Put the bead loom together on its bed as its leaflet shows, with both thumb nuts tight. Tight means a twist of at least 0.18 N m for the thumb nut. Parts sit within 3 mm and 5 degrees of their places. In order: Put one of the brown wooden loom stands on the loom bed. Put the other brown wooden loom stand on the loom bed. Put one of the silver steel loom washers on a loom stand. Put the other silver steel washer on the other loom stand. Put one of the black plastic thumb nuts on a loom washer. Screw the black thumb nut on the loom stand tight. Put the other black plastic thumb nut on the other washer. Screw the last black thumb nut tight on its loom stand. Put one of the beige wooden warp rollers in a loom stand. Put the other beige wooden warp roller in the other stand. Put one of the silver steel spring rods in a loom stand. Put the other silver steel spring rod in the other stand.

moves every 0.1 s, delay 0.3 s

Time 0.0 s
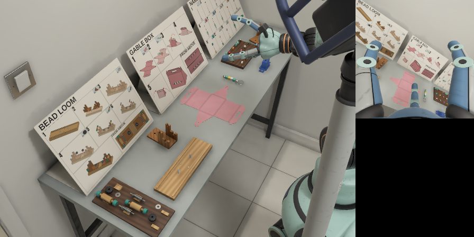C545 R548666502413528540541499591142t500418647i571541647m429541647e610591413

hold
B501499501
B502496502
B504492504
B507487507
B510483510
B512479511
B513476513
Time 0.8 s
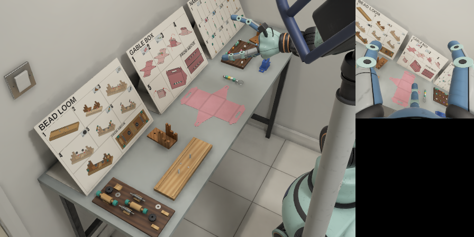C545 R548666503412528540541499591142t500418647i571541647m429541647e611591415

B515473515
B517471516
B518468517
B519466519
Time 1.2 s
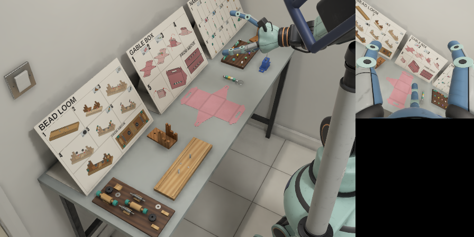C545 R548666511411528537538499593142t500418647i571541647m429541647e614591424

B520465520
B521463521
B521462521
B521463521
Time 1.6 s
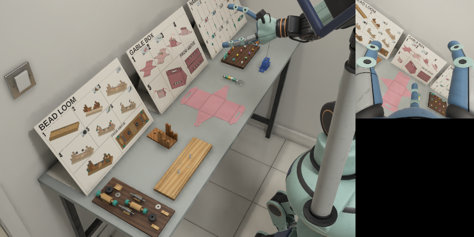C545 R548666523409528532533499594142t500418647i571541647m429541647e618591439

B521463520
B521464520
B520465520
B519466519
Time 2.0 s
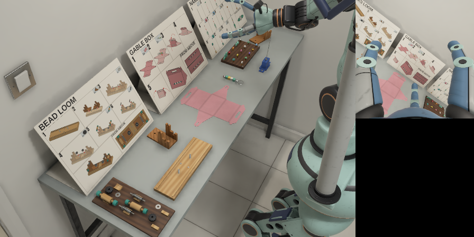C545 R547666536407528526527499596142t500418647i571541647m429541647e622591458

B518468517
B516472515
B514475514
B512477513
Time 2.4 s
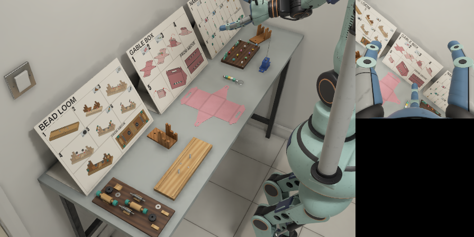C545 R545666547406528521522499598142t500418647i571541647m429541647e625591475

B511481511
B509485508
B506489506
B504493504
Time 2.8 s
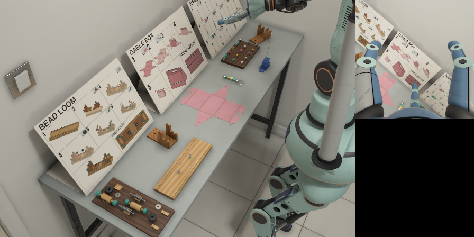C545 R543666558405528516516499599142t500418647i571541647m429541647e626591488

B502497502
hold
hold
hold
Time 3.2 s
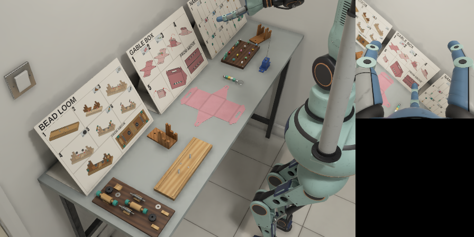C545 R542666563405528514514499599142t500418647i571541647m429541647e626591494

hold
hold
hold
hold
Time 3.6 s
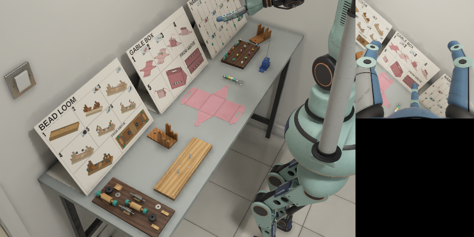C545 R542666562405528514514499599142t500418647i571541647m429541647e626591494

hold
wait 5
R494506493501499496500t500504500i496498500m504498500
R487513484501498491500t500512500i490494500m510494500
R481519477502498486500i490494500m510494500
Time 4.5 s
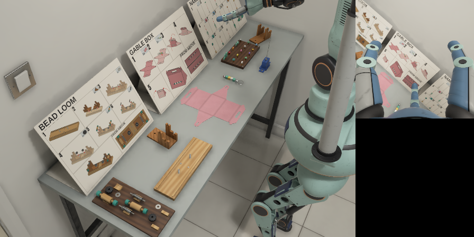C545 R542666563405528514514499599142t500418647i571541647m429541647e626591494

R477523473502497483500t500510499i491495499m509495499
R476525471502496483500t500507500i491495500m509495500
R475525471502496483500t500506500i490495500m510495500
R475526471502496482500t500505500i490494500m510494500
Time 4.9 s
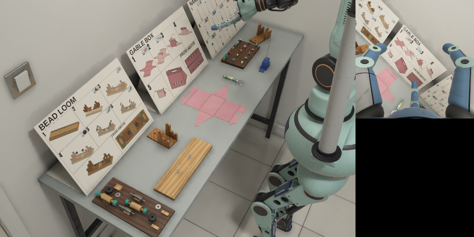C545 R537671557409539513512496599127t500428647i562536647m438536647e628591493

R475526471502495482500t500506500i490494500m510494500
R476525472501495484500t500507500i490494500m510494500
R478522475500495486500t500508500i490494500m510494500
R479521476500495486500t500508500i490494500m510494500
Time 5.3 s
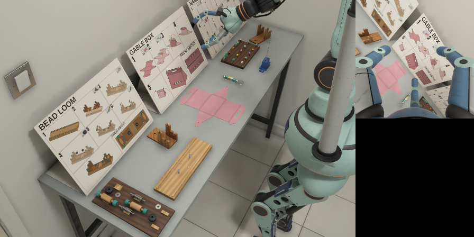C545 R525685542423564509503490599103t500437647i550529647m450529647e629591496

R480521476500495486500t500509500i490494500m510494500
R479522475500495486500t500509500i489494500m511494500
R477524474500495485500t500509500i489494500m511494500
R475526473500495484500t500512500i489494500m511494500
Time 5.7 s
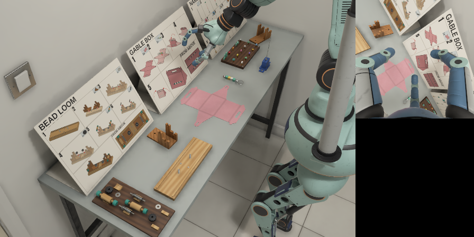C545 R515695530438579505494489599079t500446647i538522647m462522647e619592502

R474527472499494483500t500512500i495497500m505497500
R474527471499494483500t500512500i496498500m504498500
R474527470498493484500t500512500i498499500m502499500
R473527470498493484500t500505498i491495497m509495497
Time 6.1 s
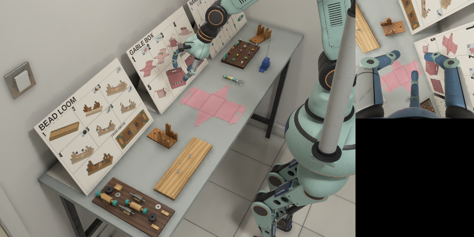C545 R505706518458591501483491598052t500459647i526515647m474515647e602597505

R473527471497493484500t500505500i499499500m501499500
R474527471497493484500t500506498i492495497m508495497
R474526471496493485500t500502501i503502501m497502501
R474527471496493485500i503502501m497502501
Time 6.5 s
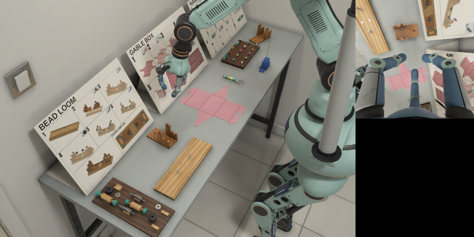C545 R496717507480598496473498596038t500471646i523513647m477513647e580608504

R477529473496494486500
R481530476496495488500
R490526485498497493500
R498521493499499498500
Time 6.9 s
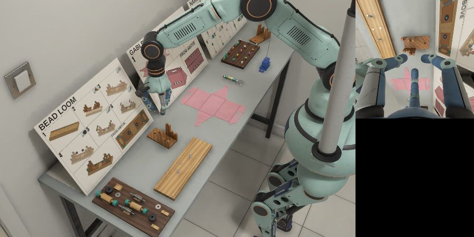C545 R484730492508599490463512592035t500473647i522513646m478513646e559627499

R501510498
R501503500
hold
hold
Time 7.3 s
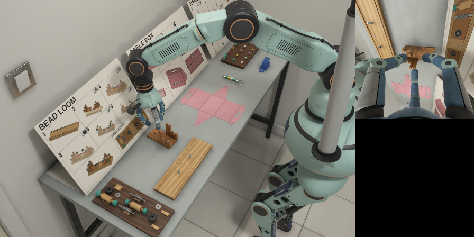C545 R481740486517598488461518590038t500473647i523513647m477514647e549643496

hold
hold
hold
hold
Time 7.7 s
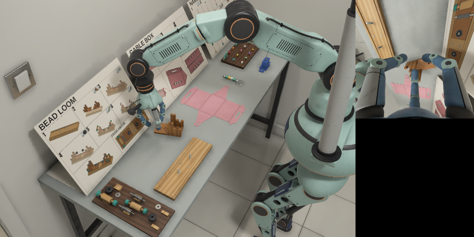C545 R481741486517598488461518590038t500473647i523513647m477514647e549643496

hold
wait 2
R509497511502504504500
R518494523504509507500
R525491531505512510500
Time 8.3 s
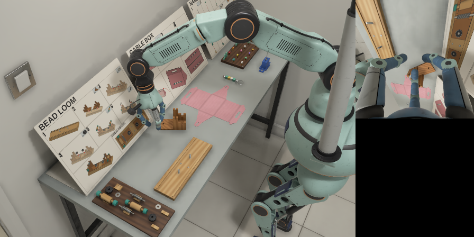C545 R481741486517598488461518590038t500473647i523513647m477514647e549643496

R528492535505514511500
R530491536504515512500
R529492536504514512500
R528493535504514512500
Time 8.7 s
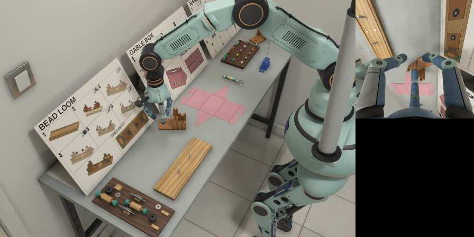C545 R487739495506599491471510595038t500473647i523514647m477514647e557631500

R525497532503513511500
R514508520502508507500
R503517509501503503500
R498513502500501500500
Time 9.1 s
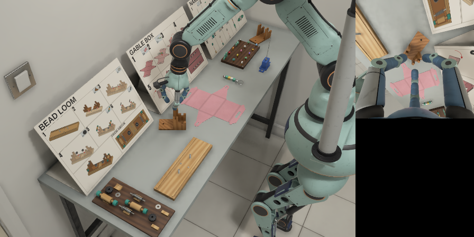C545 R498736509488599496489502599038t500473647i523514647m477514647e571615506

R499504500
hold
hold
hold
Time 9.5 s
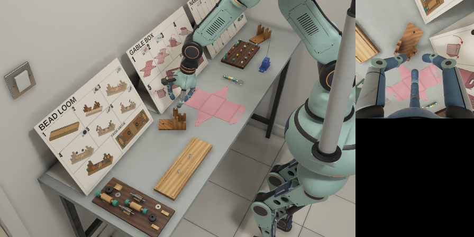C545 R502740517479598500499500600038t500473647i523514647m477514647e573614509

hold
hold
R497507500
R495514501
R495517501
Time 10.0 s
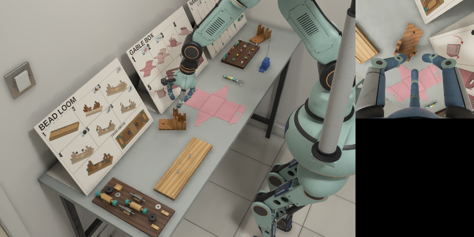C545 R502740517479598500499500600038t500473647i523514647m477514647e573614509

R496516500
R496517500
R496519500
R497518500
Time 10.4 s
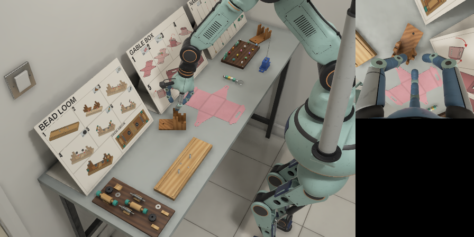C545 R500745517480598500499500600038t500473647i523514647m477514647e569618509

R498514500
R498507500
hold
R500500500
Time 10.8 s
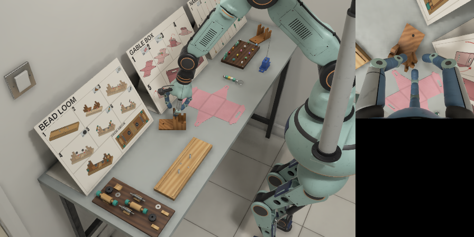C545 R499752517480598500499500600038t500473647i523514647m477514647e564623510

hold
Rt500505500i496497500m504497500
hold
Rt500505500i495497500m505497500
Rt500505500i495497500m505497500
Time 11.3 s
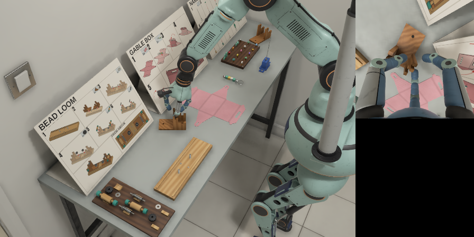C545 R498754517479598500499500600037t500473647i523514647m477514647e563624510

Rt500505500i495497500m505497500
Rt500505500i495497500m505497500
Rt500505500i495497500m505497500
Rt500505500i495497500m505497500
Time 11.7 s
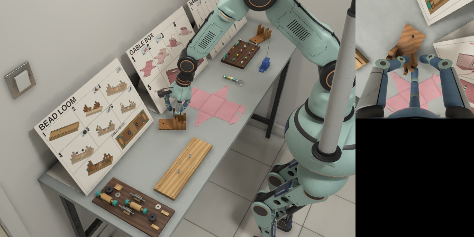C545 R498754517479598500499500600024t500480647i518510647m482510647e563624510

Rt500505500i495497500m505497500
Rt500501500i495497500m501499500
Rt500504498i496498497m505497497
Rt500510494i488493492m512492492
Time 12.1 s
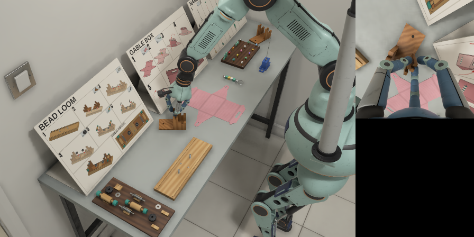C545 R498754517479598500499500600013t500485647i512507647m487507647e563624510

Rt500517491i482489487m519488487
Rt500518490i481487486m518488487
Ri485487488m514488489
Rt500518490i486487489m513488490
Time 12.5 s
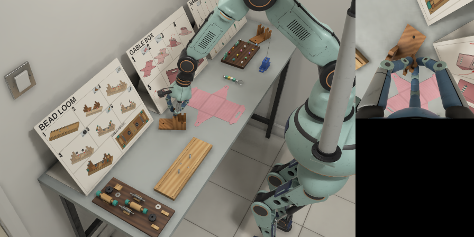C545 R498754517479598500499500600006t500487646i508506646m493506645e563624510

hold
Ri487486489
hold
R500499500
R500493500t500517490i488485489m512487490
R500484500
R501474498500499500500
R502469495500496499500
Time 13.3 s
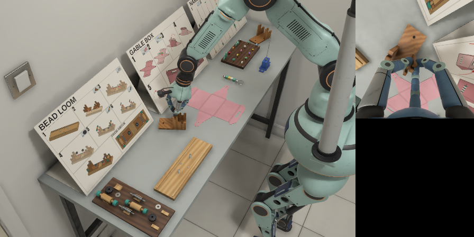C545 R498754517479598500499500600003t500487646i506506645m494505644e563624510

R505477485500488498500t500518490i488485490m511487491
R508487474500480496500
R510493469500476495500
R511495468500476496500i489485489m510487491
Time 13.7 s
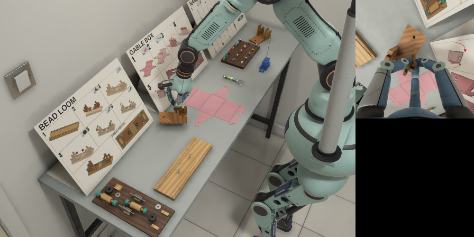C545 R499743515480598499494500600003t500487646i506505645m494505644e569618509

R511496468499476497500
R511496468498476497500
R511496468498476497500t500519489i490485490m509487492
R511496468497476497500
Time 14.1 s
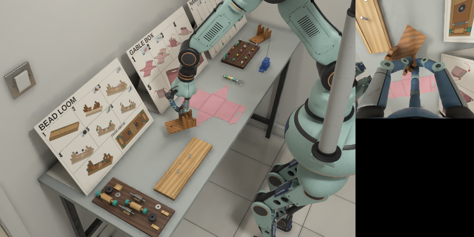C545 R504740501487599494460500592003t500486646i506505645m494505644e571615504

R511496469497476498500
R510497471497477498500
R508502478497482499500i491484490m508487492
R505507485497488499500
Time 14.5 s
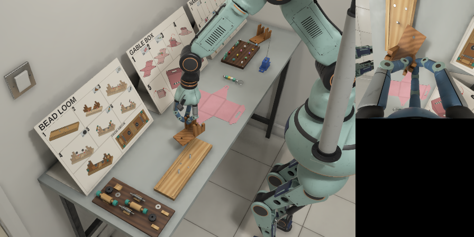C545 R508738489493599489433504574003t500486646i506504645m494505644e572613499

R502506493
Rt500520489i492484491m507487493
hold
R501500500500500500500
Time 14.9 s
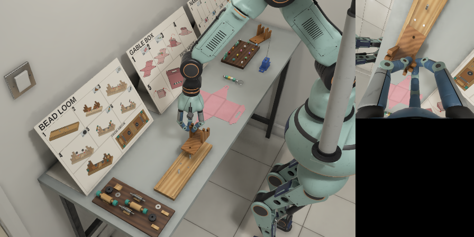C545 R512739478499599484415508552003t500486646i506504645m494504644e572614496

Rt500520488m506486493
hold
hold
R499502499500499500500
R499504497500498501500
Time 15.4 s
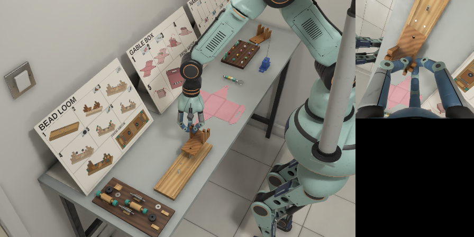C545 R512740478499599484415508552003t500486646i506504645m494504644e571614496

R499506497501497501500
R499506499
R499506500
R500507500500499500500
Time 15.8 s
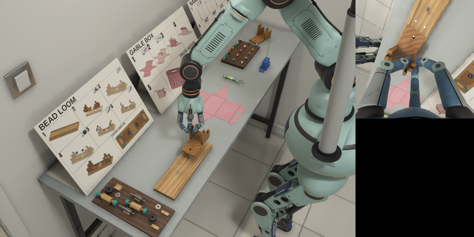C545 R512741478499599484414507551003t500486646i506504645m494504644e571615495

R501507500
R501505501t500521488i493485492m505486494
R500503500
R499502498
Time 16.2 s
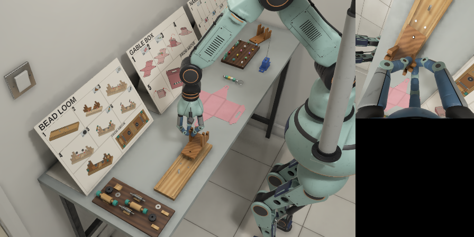C545 R512744477499599485413506549003t500486646i506504645m494504644e569616495

R499503499
R500505501
R500507501
R500509500
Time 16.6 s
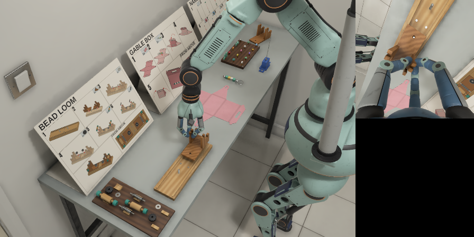C545 R512745477499599485413506549003t500486646i506504645m494504645e568617495

R500508500
R500507500
R500505500499499501500
R500504500498499502500
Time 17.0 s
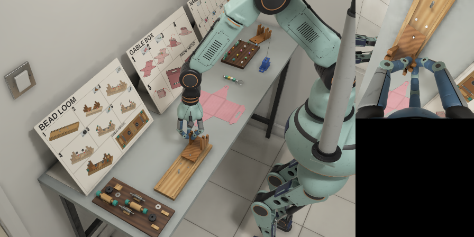C545 R512748477499599485413507549003t500486646i506504645m494504645e566619495

R502503500498501502500t500522487
R503503500498503501500
R502502500497502501500
R501502500498499501500
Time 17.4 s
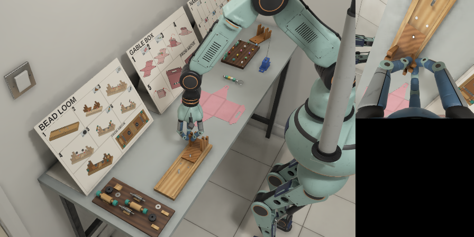C545 R512750478498599484412506548003t500486646i506504645m493504645e565620495

R500502499499498501500
hold
hold
hold
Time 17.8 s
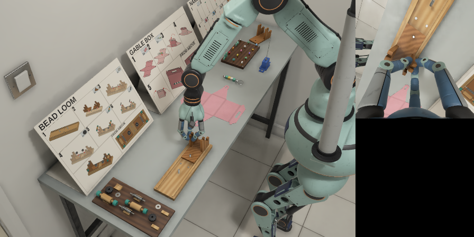C545 R512751478495598480413506549003t500486646i506504645m493504645e566620497

hold
R500499500
R499497500
R498495497504499499500
R498494496507498497500
R499499497505498498500
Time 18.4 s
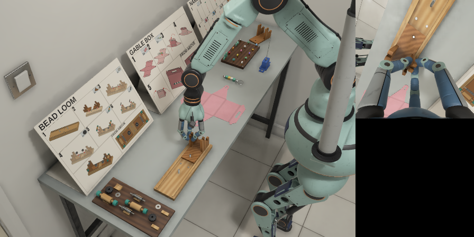C545 R512751478495598479413506548003t500486646i506505645m493504645e566619497

R500504499
R500504500499499500500
R500504500498499501500
R502504500498501501500
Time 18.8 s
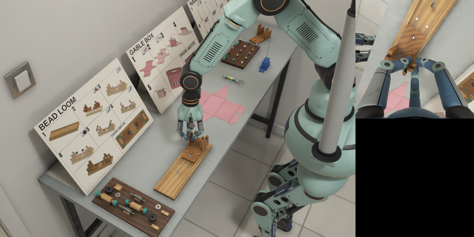C545 R512749477498599486412505547003t500486646i506504645m493504645e566619494

R503503501498503501500
R502503500498502502500
R501502500498499501500
hold
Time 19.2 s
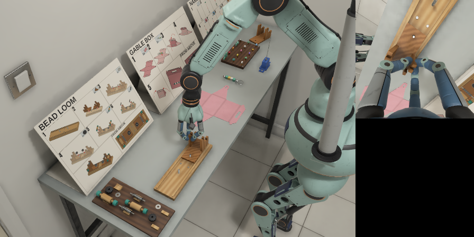C545 R512751478497599484412505546003t500486646i506504645m493504645e565620495

R500502499
hold
hold
hold
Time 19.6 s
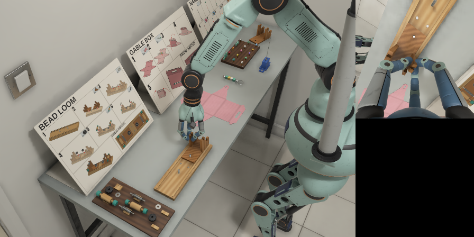C545 R512751478496598481412505547003t500486646i506505645m493504645e566620496

R500499500
R499497500
R499495497504499499500
R499495496507499497500
R499499497505499498500
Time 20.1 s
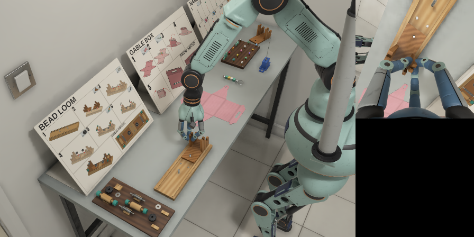C545 R512751478496598481412505547003t500486646i506504645m493504645e566620496

R499504499
R500504500499499500500
R501504500498499501500
R502504500498501502500
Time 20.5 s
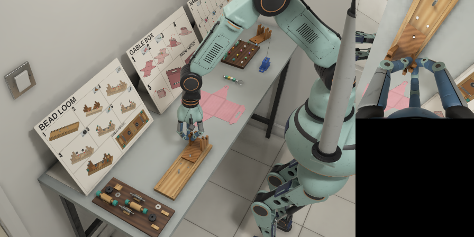C545 R512749477498599488411504546003t500486646i506505645m493504645e566619494

R503503500498503502500
R502504500498502501500
R501504501498499501500
R500503500
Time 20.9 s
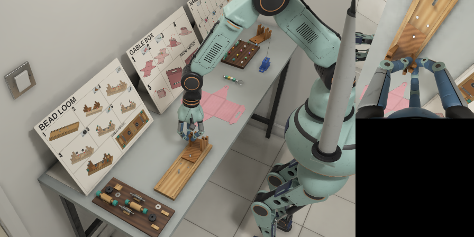C545 R512750478496599486411503546003t500486646i506504645m493504645e566619494

hold
hold
Ri494484492m507486492
hold
